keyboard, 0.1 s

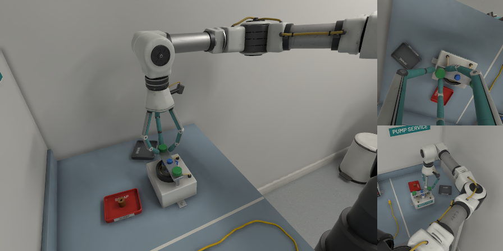R -81 432 522, 0 100 0, 28 0 -96, 31, tips 0 -21 199, 20 11 200, -19 12 200. Base. Camera 550, 0 56 83, 100 0 0

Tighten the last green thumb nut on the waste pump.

> q11 z2
